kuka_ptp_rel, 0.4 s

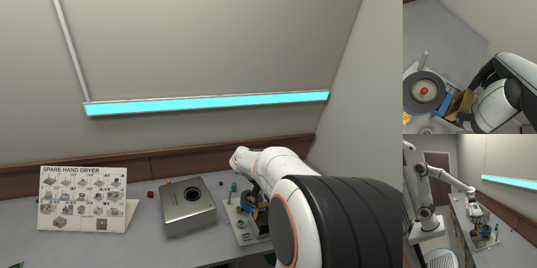R joints 17 -1 124 -62 66 83, 453 -251 171, -1 1 -100, -6 -100 -1, 35, tips 21 28 176, 21 105 178, 9 64 89, -15 61 80, -31 59 72. Torso joints 541. Base. Camera 30 134 776, 86 -21 -47, -24 -97 0

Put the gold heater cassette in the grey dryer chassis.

PTP_REL {A1 0.04, A2 1.06, A3 0.83, A4 -0.30, A5 -1.92, A6 1.71}
GRIP(19.8)
